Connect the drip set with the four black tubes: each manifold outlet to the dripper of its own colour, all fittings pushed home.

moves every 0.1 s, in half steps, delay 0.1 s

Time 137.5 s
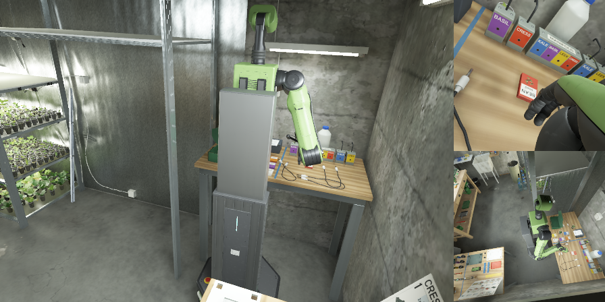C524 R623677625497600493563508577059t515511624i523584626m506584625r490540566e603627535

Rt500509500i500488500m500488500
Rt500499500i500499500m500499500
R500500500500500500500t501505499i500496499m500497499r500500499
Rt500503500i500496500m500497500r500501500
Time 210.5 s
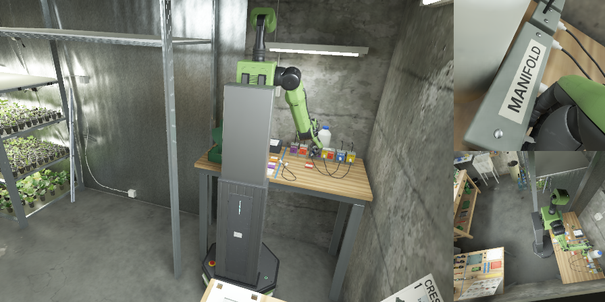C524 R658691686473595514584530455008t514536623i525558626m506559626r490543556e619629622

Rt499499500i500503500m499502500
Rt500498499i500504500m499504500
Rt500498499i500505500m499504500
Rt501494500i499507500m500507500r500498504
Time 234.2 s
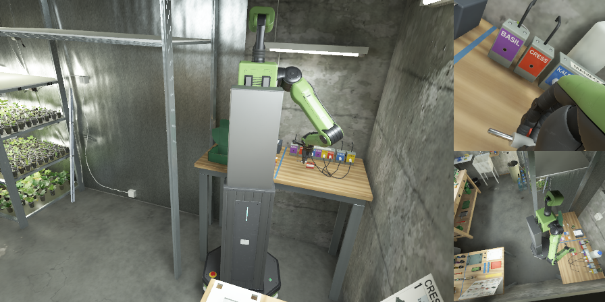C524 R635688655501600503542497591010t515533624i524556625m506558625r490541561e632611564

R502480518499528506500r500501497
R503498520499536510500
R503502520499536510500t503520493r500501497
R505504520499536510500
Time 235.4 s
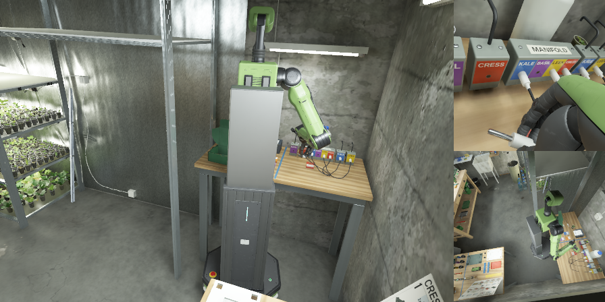C524 R637686666485599505591512540010t515532624i524556625m507558625r490543556e625623579

R504504518495538507500
R504504518495538507500
R502504518495536507500
R504502518495536507500
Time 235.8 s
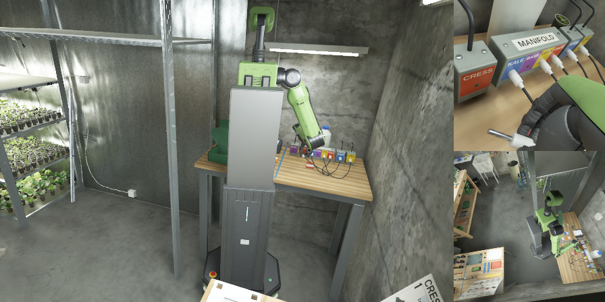C524 R637687670481598507597518514010t515532624i524556625m507558625r490543556e622628587

R504502518495538505500
R505504520495538505500
R503504520493536505500
R503504520493536505500
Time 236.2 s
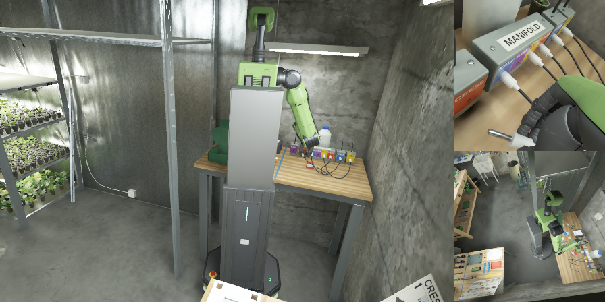C524 R638688674479597509597522487010t515532624i524556625m507558625r490543556e619630597

R503506520494538503500
R505514520496538502500
R504518518496536502500m499490495
R503512512498522500500
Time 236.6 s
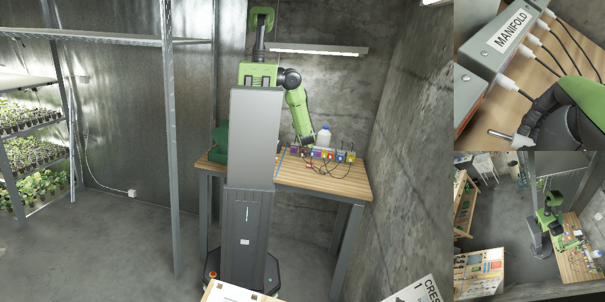C524 R639690678479597511589524461010t515532624i524556625m507558625r490543556e616631608

R501504504498508500500
hold
hold
R503500512498508500500
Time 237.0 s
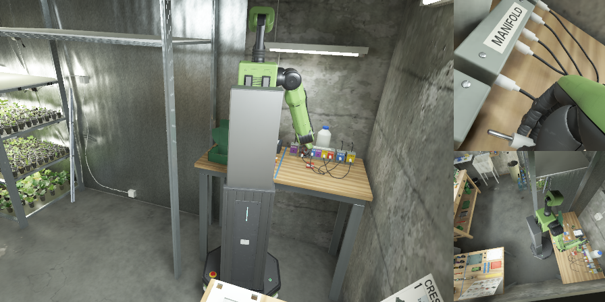C524 R639691679479597511586524455010t515532624i524556625m507558625r490543556e615631612

R509500525496516501500
R510500529496514501500
R507500521
R504500514500502500500
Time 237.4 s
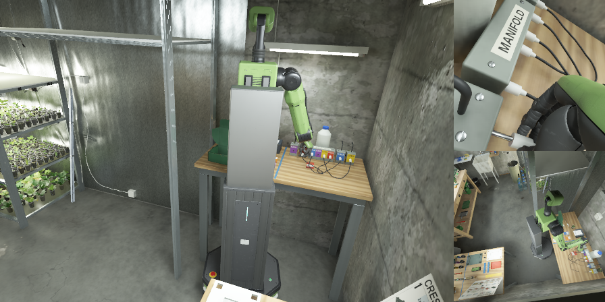C524 R640691684479597511582524447010t515532624i524556625m507558625r490543556e615630618

R503498512
R503500508500500500500
hold
hold
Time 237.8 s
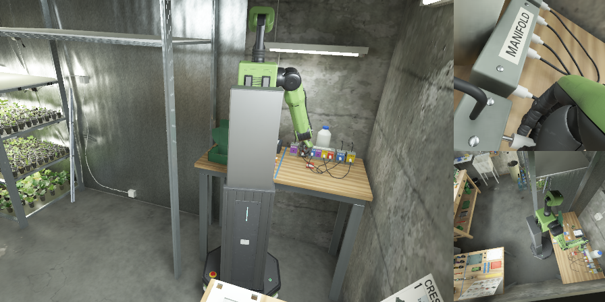C524 R641691685478597511582524447010t514532624i524556625m507558625r490543556e615630621

Ri498491497m499489495
R500498500t504523492i498489496m499488494
R501496510500500500500t505531486i497485493m499484491
R503496520500498502500t506535484i496483492m499482490
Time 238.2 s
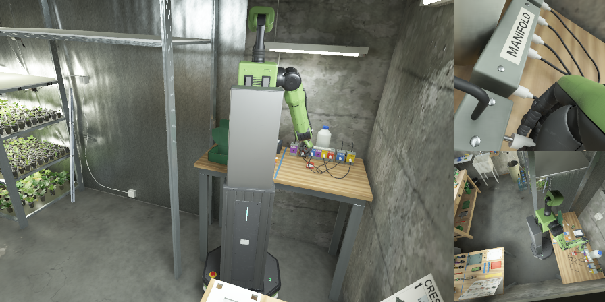C524 R641691686478597511582524447010t514532624i524556625m507558625r490543556e615630621

R505498526504492501500t506533485i496485493m498483491
R508500531506486501500t507536482i496483492m498481489
R510500533506486501500t509540479i496479490m502480488
R509496535506488501500t508543475i495478489m498477486
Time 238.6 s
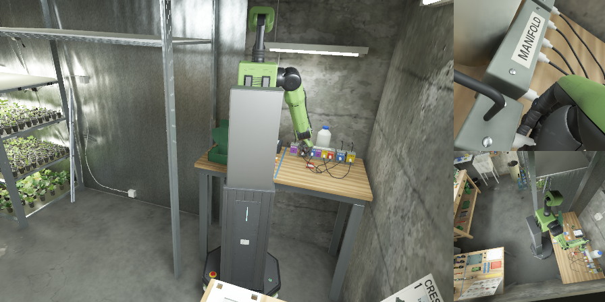C524 R642691688476597510584525452009t514533624i525556625m506558624r490543556e615629624

R509494541t508544474m500479488
R510492545
R510492549
R511492551508498499500
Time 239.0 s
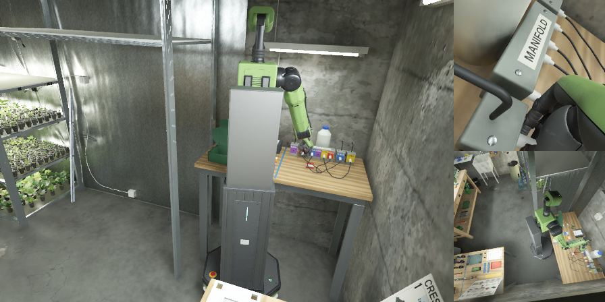C524 R642691689475596509585526455008t511535623i523557625m503559625r490543556e615629625

hold
hold
hold
R512492549t511542474i496475487m502475485
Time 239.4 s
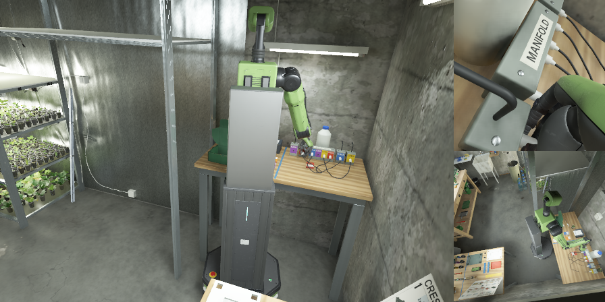C524 R642691690474596509585527454008t511536623i523558626m503560626r490543556e615628627

R515490553i496474487
R516490550t511543474
R516490544
R508490533506498499500
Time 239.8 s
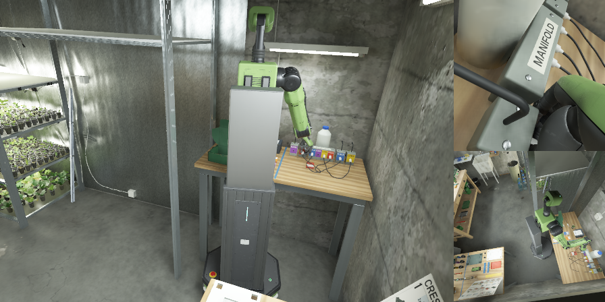C524 R643691692475596509585527455009t509536623i522558626m505561626r490543556e615628628

R504490534
R502492534
R502494534
R504496534506496499500
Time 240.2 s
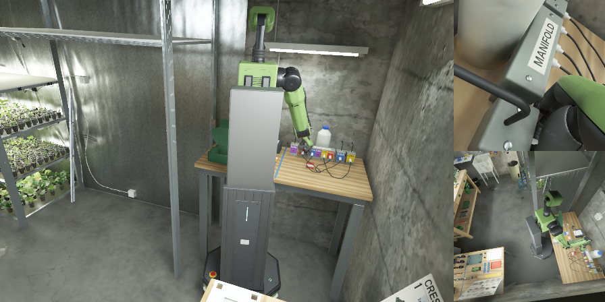C524 R643691693474596510585527455009t509536623i522558626m505561626r490543556e615628629

R508496531
hold
R508494531
hold
